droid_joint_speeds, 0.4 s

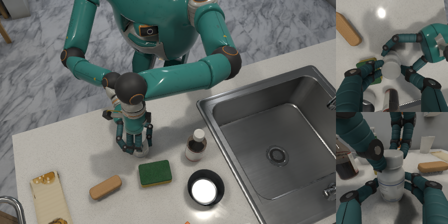R joints 80 13 -45 90 15 -45 123, 602 224 38, 64 72 -25, 75 -66 0, 44, tips 0 -32 146, 12 29 146, -12 30 145. L joints 116 60 -66 72 -84 105 -122, 602 223 99, 1 0 -100, -95 -31 -1, 34, tips 0 25 145, 12 -25 146, -12 -26 146. Torso joints 395. Camera 905 431 809, -50 -19 -84, -40 92 3

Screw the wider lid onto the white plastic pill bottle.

[0.00, 0.00, 0.00, 0.00, 0.00, 0.00, 0.00, 0.66, 0.000, -0.063, 0.020, 0.000, 0.042, 0.010, 0.000, 0.047, 0.010, 0.00, 0.00, 0.00, 0.00, 0.00, 0.00, 0.00, 0.83, 0.000, 0.059, 0.020, 0.000, -0.043, 0.013, 0.000, -0.046, 0.014, 0.000]
